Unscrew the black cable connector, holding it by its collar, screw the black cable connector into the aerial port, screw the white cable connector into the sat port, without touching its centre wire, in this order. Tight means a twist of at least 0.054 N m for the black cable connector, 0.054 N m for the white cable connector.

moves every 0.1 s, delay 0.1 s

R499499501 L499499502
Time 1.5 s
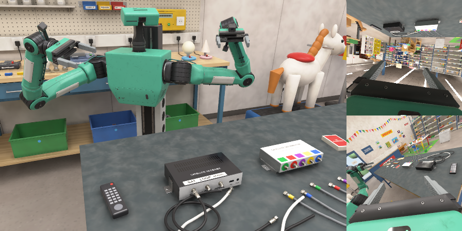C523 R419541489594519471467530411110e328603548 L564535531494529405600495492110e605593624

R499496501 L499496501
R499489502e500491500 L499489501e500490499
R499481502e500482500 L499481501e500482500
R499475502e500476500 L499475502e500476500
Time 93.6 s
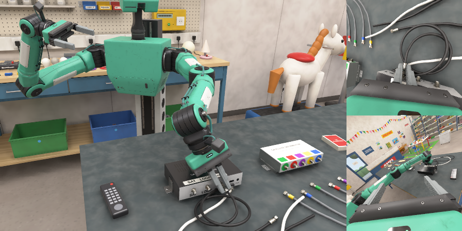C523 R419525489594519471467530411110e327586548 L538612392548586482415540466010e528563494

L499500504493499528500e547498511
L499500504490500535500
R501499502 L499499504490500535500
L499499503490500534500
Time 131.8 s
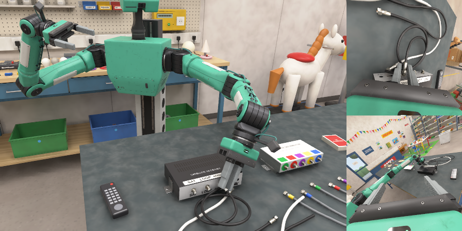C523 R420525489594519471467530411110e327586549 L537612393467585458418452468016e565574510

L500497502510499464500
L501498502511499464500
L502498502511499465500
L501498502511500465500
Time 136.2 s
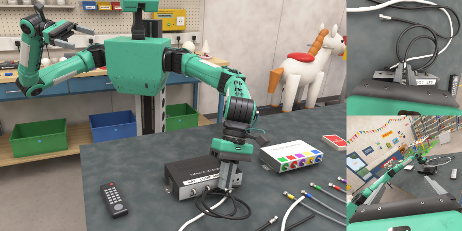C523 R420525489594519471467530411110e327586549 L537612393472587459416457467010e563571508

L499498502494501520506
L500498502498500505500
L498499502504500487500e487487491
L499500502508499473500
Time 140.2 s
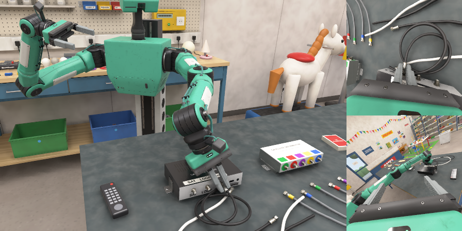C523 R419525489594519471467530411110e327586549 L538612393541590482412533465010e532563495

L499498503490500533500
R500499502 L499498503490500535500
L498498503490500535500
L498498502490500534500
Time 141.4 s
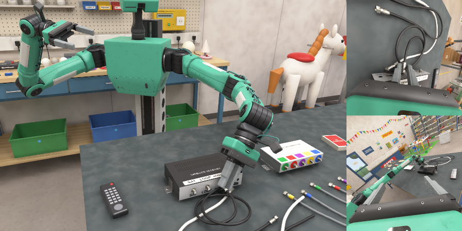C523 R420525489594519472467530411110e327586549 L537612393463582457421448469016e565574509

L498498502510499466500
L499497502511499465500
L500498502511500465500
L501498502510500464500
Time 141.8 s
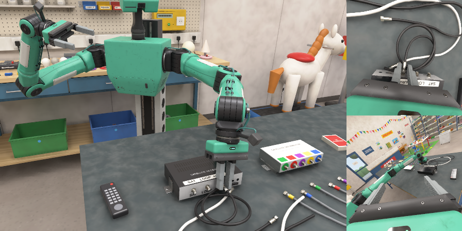C523 R419525489594519471467530411110e327586549 L537612393506596471407495463016e550565501

L501498502510500464500
L500496502510500466491
L499496503506500478500
L499497503502500491500
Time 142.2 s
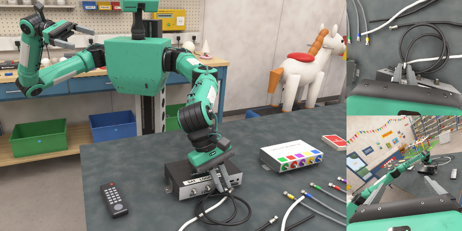C523 R419525489594519472467531411110e327586549 L538612393546587484415539466011e527563494

hold
L500497504
hold
hold
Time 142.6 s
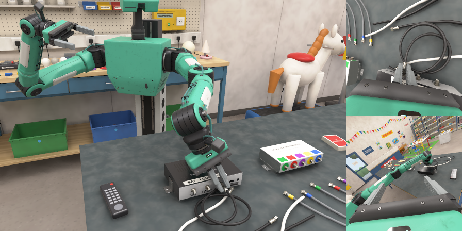C523 R419525489594519471467530411110e327586549 L538612393547587484415540466010e527563494

L499497503
hold
hold
L499499503496500514500e523497504
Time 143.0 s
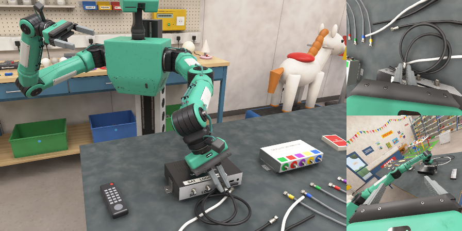C523 R419525489594519471467530411110e327586549 L538612393547587484415540466010e527563494

L499499503492499528500
L500499503490499534500
L499499503490500534500
L498499503490500534500
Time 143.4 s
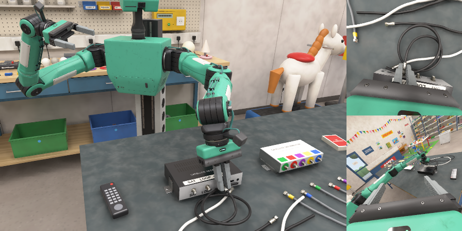C523 R419525489594519471467530411110e327586549 L537612393507595471407496463010e550564501

L498499503490500535500e540518518
L498499503490501535500
L498498502490501532510
L499498502494501520506
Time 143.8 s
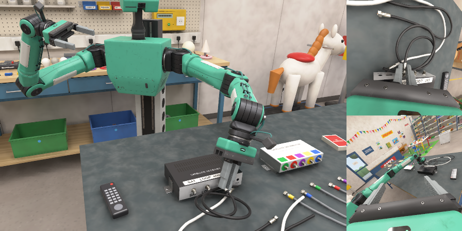C523 R420525489594519471467530411110e327586549 L537612393462581456421446469020e566573510

L500498502
hold
L499499502501500497500
L499500503504499486500
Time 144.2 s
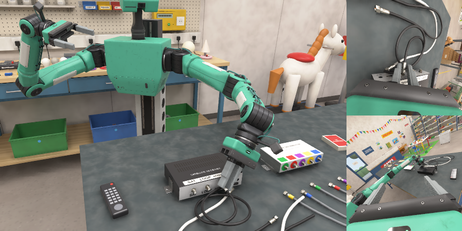C523 R419525489594519471467530411110e327586549 L537612393458579455424442470016e566575510

R499499502 L499499503508499474500
L498498502510499467500
L500497502511499464500
L501498502511499464500
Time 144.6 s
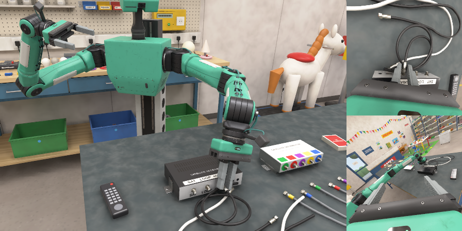C523 R419525489594519471467530411110e327586549 L537612393489593465410476464016e559569505

L501498502510500464500
L501498502510500464500
L500497502510500466491
L499496503506500478500
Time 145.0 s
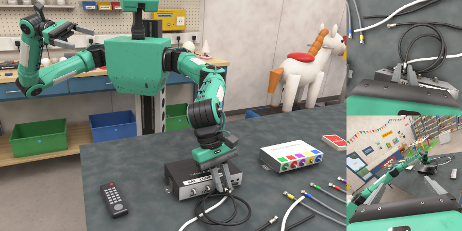C523 R419525489594519471467530411110e327586549 L538613393541590483412533465013e531563495

L499496504502500491500
L500497504
R501498503 L500497504500500501500
L499497503498500507500
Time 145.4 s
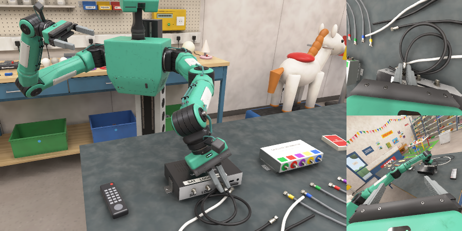C523 R419525489594519471467530411110e327586549 L538612393547587484415540466011e527563494

L499497503496500514500
L499498503494500518500e531497507
L499497503494499519500
L499498503495499519500
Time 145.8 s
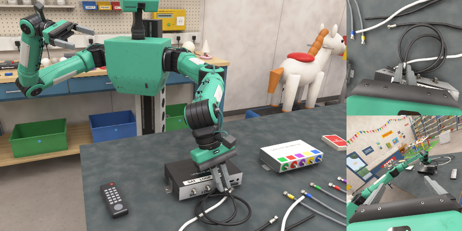C523 R420525489594519471467530411110e327586549 L537612393527594477408517464011e541562497

L499498503495500518500
L499498503495500518500
L499498503495500518500
R499499502 L499498503497500511500
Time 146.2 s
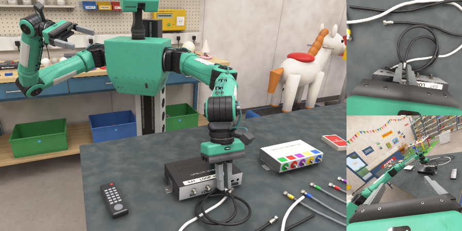C523 R420525489594519471467530411110e327586549 L537612393505595470407493463012e550564501

L499498503499500504500
hold
hold
L499499503498500508500
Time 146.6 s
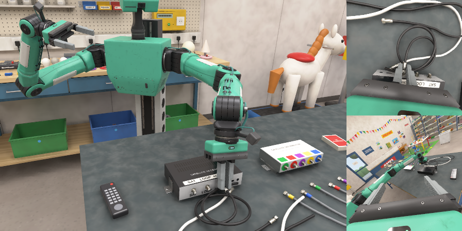C523 R419525489594519471467530411110e327586549 L537612393499595468408486463011e554565503

L499499503496500515500
L499499503495501519500
L499499503495501517500
L499499503497500511500
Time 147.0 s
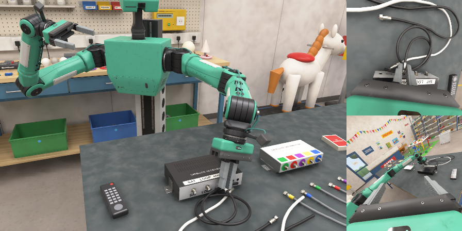C523 R420525489594519471467530411110e327586549 L537612393477589461414462466011e562570507

hold
L498500502
hold
hold
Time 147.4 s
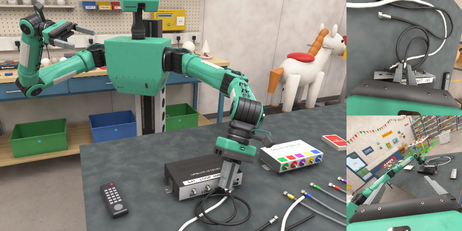C523 R419525489594519471467530411110e327586549 L537612393474588460415459466011e563571508

L498500502500500500510
L498500502500500500507
L500499503
L501496503
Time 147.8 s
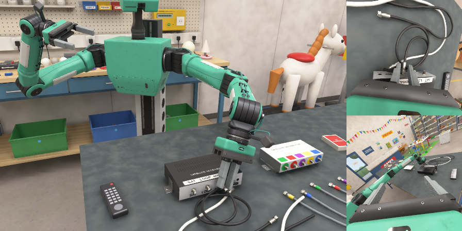C523 R419525489594519471467530411110e327586549 L537612393474588460415459466018e563571508

L502493504
L501489505499503499500
L501487504498507497500
L498488499495514494500
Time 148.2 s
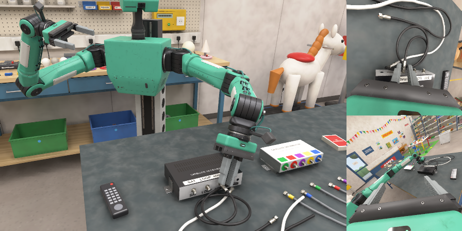C523 R419525489594519471467530411110e327586549 L538608394474588460413460471018e564570508

L495492494493520491500
L492494492492525490500
L491495491491526489500e481494489
L492496491490526489500
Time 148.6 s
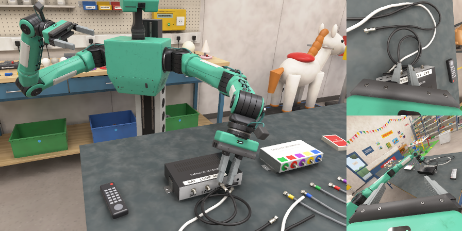C523 R419525489594519471467530411110e327586549 L535606390472587460404472505018e559568505

L493497492490526489500
L492499492491526489500
L492500493491526488500
L492501493491527488500
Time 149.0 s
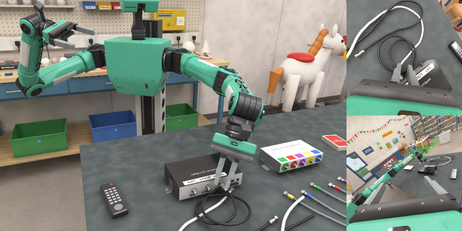C523 R419525489594519471467530411110e327586549 L533606386471587459410491544018e552567502

L494502493491526489500
L494506495493521491500
L496511497494515494500
L498516500497508497500
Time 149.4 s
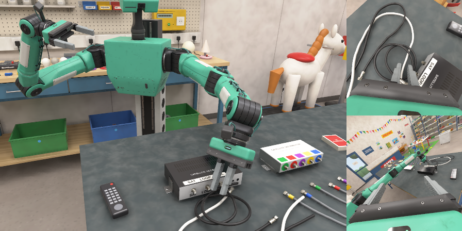C523 R419525489594519471467530411110e327586549 L530609383470586460428507569018e545567499

L500519502
L499516502499500499500
L499512502
L499507502
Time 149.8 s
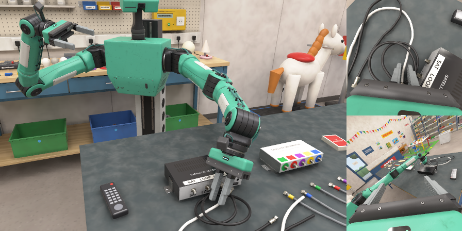C523 R419525489594519471467530411110e327586549 L531617383470586459430509571018e544571499

L499503503
L499500503
hold
hold
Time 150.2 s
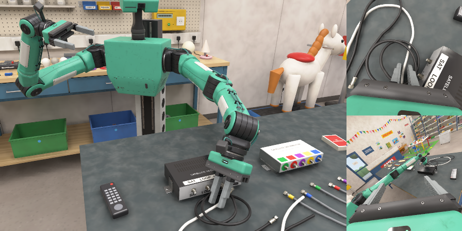C523 R419525489594519471467530411110e327586549 L531618383470586459430509571018e545572499

hold
hold
L499499502
hold
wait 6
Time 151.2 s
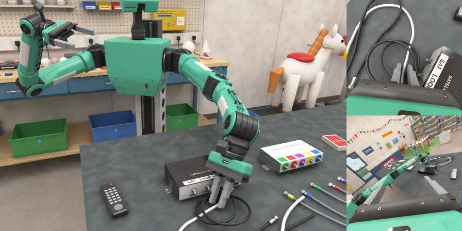C523 R419525489594519471467530411110e327586549 L531618383470586459430509571018e544572499

hold
L499500502
L499500502500500500482
hold
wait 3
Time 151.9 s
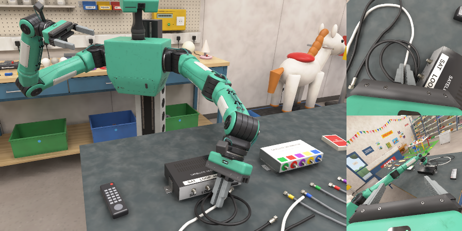C523 R419525489594519471467530411110e327586549 L531618383470586460430509571006e544572499

L498499501499501500500
L496499499498502499500
L492498496497503498500
L489498495496503498500
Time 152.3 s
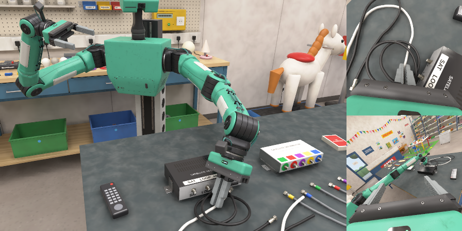C523 R420525489594519471467530411110e327586549 L529618382470586459432511572006e541571498

L487497494495504497500
L486497493494505496500
L485497493493505495500
L486497494493504495500
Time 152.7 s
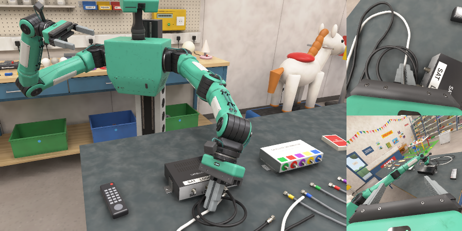C523 R419525489594519471467530411110e327586549 L524618378472584454438520576006e537571497

L489498497494503496500
L491498498496502498500
L496498500497501499500
hold
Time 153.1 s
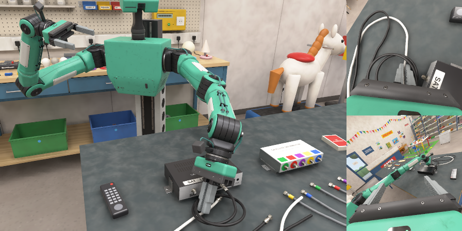C523 R419525489594519471467530411110e327586549 L521617376474583450441527576006e538572497

hold
hold
hold
hold
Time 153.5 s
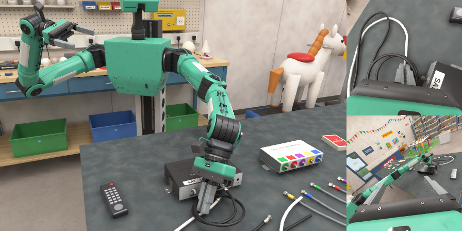C523 R419525489594519471467530411110e327586549 L521617376474582450441528576006e538573497

L499498503500500500511
hold
hold
L499500502
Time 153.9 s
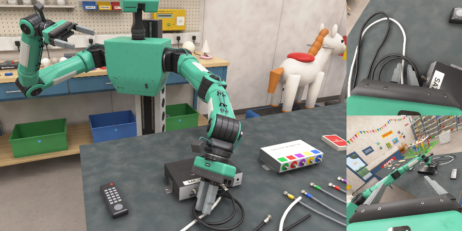C523 R419525489594519471467530411110e327586549 L521617376474582450441528576016e539573497

hold
L502500504502498501500
L505500507505496502500
L511500512508492503500
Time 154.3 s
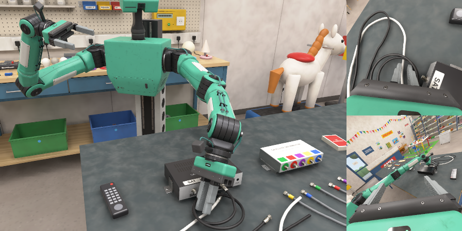C523 R419525489594519471467530411110e327586549 L521617376474583452439524575017e538572497

L516500516510490504500
L517500517510490505500
L515500516509491504500e504493500
L509500512507493502500e500495501
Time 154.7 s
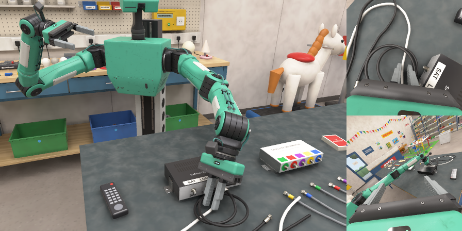C523 R420525489594519472467530411110e327586549 L527618382474588460428510568017e542571498

L506500509504496501500e498499499
L501501506
L501500504
L500500503
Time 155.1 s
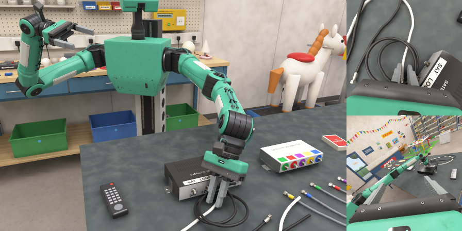C523 R419525489594519471467530411110e327586549 L529618384474589461425507566016e543571498

hold
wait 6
L501500502
L502500501500500499483
hold
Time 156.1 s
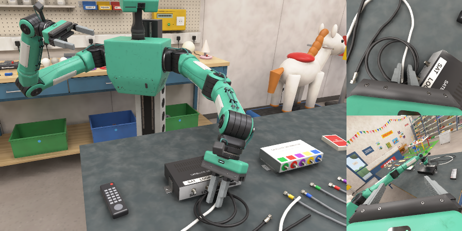C523 R419525489594519471467530411110e327586549 L529618384474589462425507566017e543570498

hold
hold
hold
L498499500
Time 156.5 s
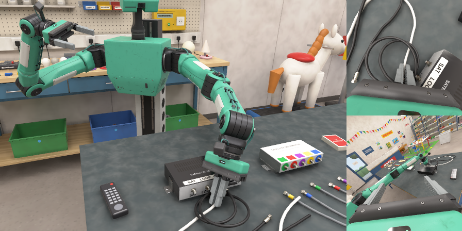C523 R419525489594519471467530411110e327586549 L530618384475589462425507566006e542570498

L497499498499498500500
L494498495498496500500
L493497492497493500500
L493497490497489499500
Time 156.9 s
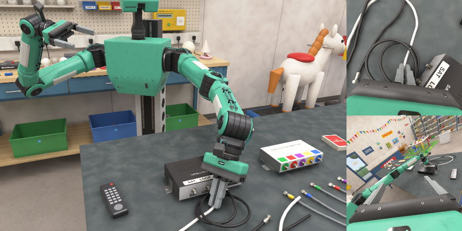C523 R419525489594519471467530411110e327586549 L528618381477588459421508561006e539570497

L496496490496485499500
L497497490496482498500
L499498491496482499500
L498498493497485499500
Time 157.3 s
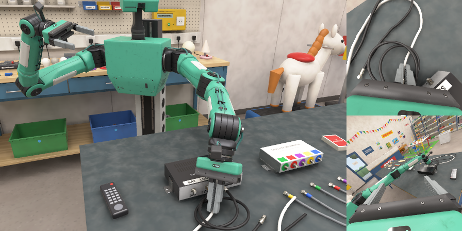C523 R419525489594519471467530411110e327586549 L527618376488587452411512543006e537570497

L499497496497490499500
L499497499498495499500
L500498501499498500500
hold
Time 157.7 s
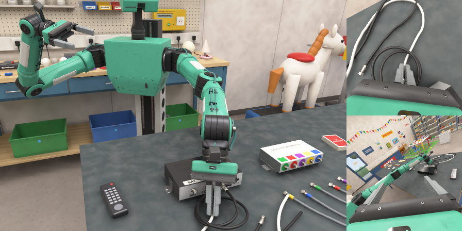C523 R419525489594519471467530411110e327586549 L527618374495585448406514531006e535569496

hold
hold
hold
hold
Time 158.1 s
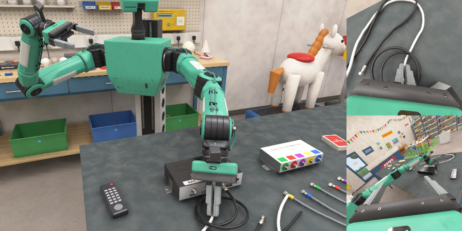C523 R419525489594519471467530411110e327586549 L527618374495585448406514531006e534569496

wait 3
L499498501499500499500
L498498499498499499500
L496498496496498499500
L496497494495498498500
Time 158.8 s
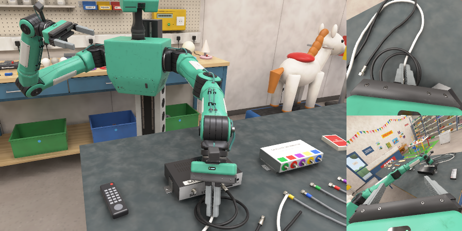C523 R419525489594519471467530411110e327586549 L527617372497584446406516530006e533570495

L496497495496499498500
L497497497497499499518
L498498500
hold
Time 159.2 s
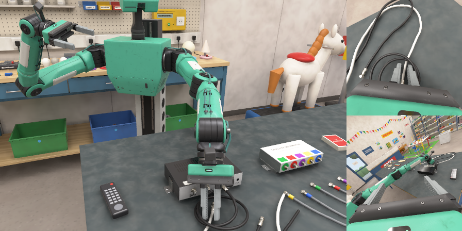C523 R419525489594519471467530411110e327586549 L525617369499582442406519528024e530570495

hold
hold
L501499507502498501500
L502499511504497503500
L503498513506496504500
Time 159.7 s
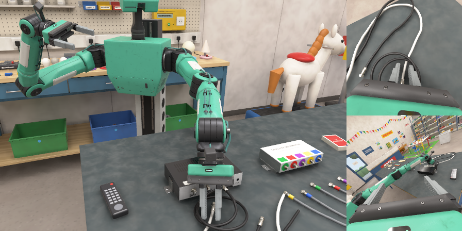C523 R419525489594519471467530411110e327586549 L526617371499583445405516526024e531569495

L503498512506496504500
L500498509504497503500
hold
hold
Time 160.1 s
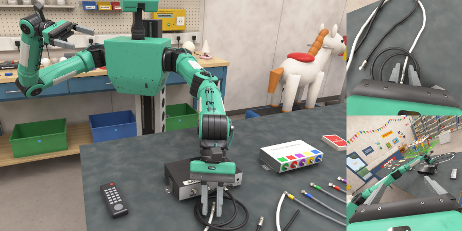C523 R419525489594519471467530411110e327586549 L527617373497586450403510523024e530569495

hold
hold
hold
L500499504
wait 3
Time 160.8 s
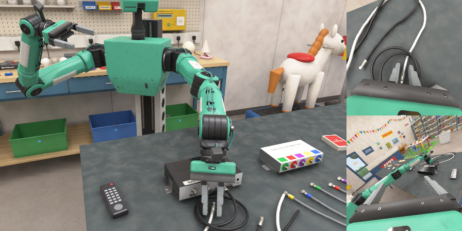C523 R419525489594519471467530411110e327586549 L527617374497586450403510523024e531569495

hold
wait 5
L501499509502501501497
L503499514505501503500
L506500518507501504500
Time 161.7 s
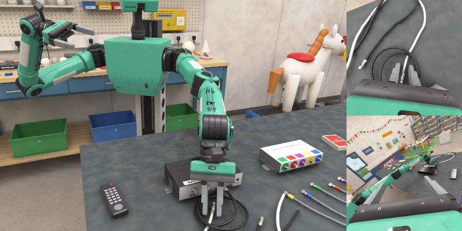C523 R419525489594519471467530411110e327586549 L527617374497587450403510523020e532569495

L505501519508501504500
L503502517507500503500
L501501512505500503500
hold
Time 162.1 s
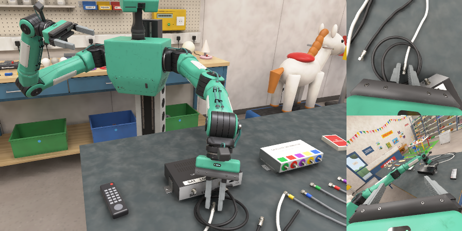C523 R419525489594519471467530411110e327586549 L529618381491591460403501525021e537569496

L500499504
hold
hold
L500499503500500500479
